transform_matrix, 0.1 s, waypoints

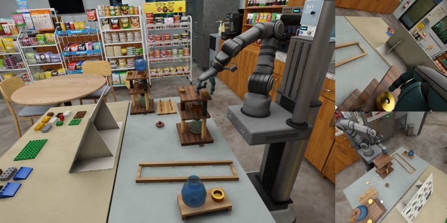R 359 68 270, 0 -1 -100, 100 -1 0, 30, tips 12 11 104, 12 68 105, 6 38 58. Base. Camera 602 885 615, -7 -89 -46, -99 11 -5
matrix: 0.013 1.000 0.004 0.359 1.000 -0.013 -0.012 0.068 -0.012 0.004 -1.000 0.270; gripper: 0.030; thumb: 0.012 0.011 0.104; index: 0.012 0.068 0.105; middle: 0.006 0.038 0.058
base: 0.000 0.000 0.000

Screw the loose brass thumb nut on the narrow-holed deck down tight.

matrix: 0.021 1.000 0.003 0.359 1.000 -0.021 -0.006 0.069 -0.006 0.003 -1.000 0.270; gripper: 0.031; thumb: 0.012 0.010 0.104; middle: 0.005 0.037 0.061
base: 0.000 -0.001 0.000
